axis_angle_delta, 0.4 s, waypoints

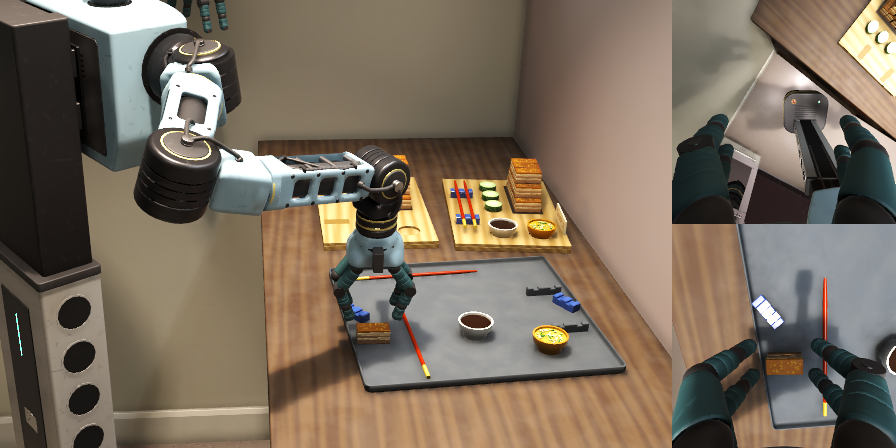R 200 -470 54, 5 7 -100, 80 -60 0, 55, tips 19 -36 131, 19 36 131, -19 36 131, -19 -36 131. L 348 218 336, 0 0 -100, 0 -100 0, 112, tips 19 66 131, 19 -66 131, -19 -66 131, -19 66 131. Base. Camera -676 -1403 789, 59 69 -43, 76 -65 2

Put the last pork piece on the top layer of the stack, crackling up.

right position: 0.0 -0.2 -2.2; rotation: -0.51 0.82 0.25 0.1; gripper: 4.6; thumb: 0.0 0.5 0.0; index: 0.0 -0.5 0.0; middle: 0.0 -0.5 0.0; ring: 0.0 0.5 0.0
left position: 0.0 0.0 0.0
base: 0.0 0.0 0.0
